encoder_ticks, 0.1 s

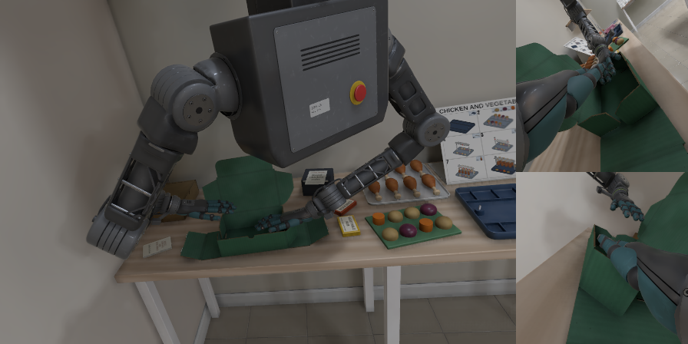R joints -17 38 -54 102 -54 -1 81, 209 -8 -2, 6 48 -88, 69 62 39, 31, tips 59 103 74, 27 144 97, 4 154 102, -18 148 90. L joints 17 39 -40 84 99 -80 -107, 382 169 77, -5 -32 -95, 46 83 -31, 30, tips 56 -104 74, 27 -143 97, 4 -153 102, -17 -145 97. Torso joints 627. Base. Camera -523 441 680, 79 -44 -42, -55 -82 -18
1856,2477,1433,3214,1429,2042,2965,31,59,103,74,27,144,97,4,154,102,-18,148,90,2246,2497,1595,3001,3173,1141,831,30,56,-104,74,27,-143,97,4,-153,102,-17,-145,97,627,0,0,2048

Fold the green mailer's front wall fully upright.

1817,2435,1492,3177,1404,2095,2944,30,54,104,75,27,143,97,4,154,102,-18,148,92,2229,2569,1620,3095,3161,1166,972,29,55,-104,74,27,-143,97,4,-153,102,-17,-144,98,626,0,0,2048
